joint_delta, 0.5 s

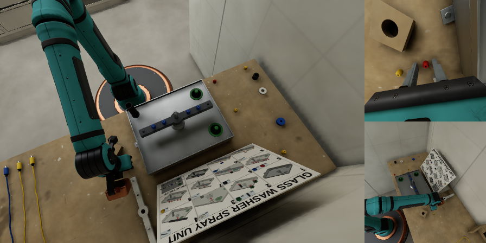R joints 2 -5 118 0 67 0, 580 -14 16, 0 0 -100, 2 100 0, 36. Camera 725 220 712, -36 6 -93, 29 95 -6

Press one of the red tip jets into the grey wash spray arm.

R500501498500502500464
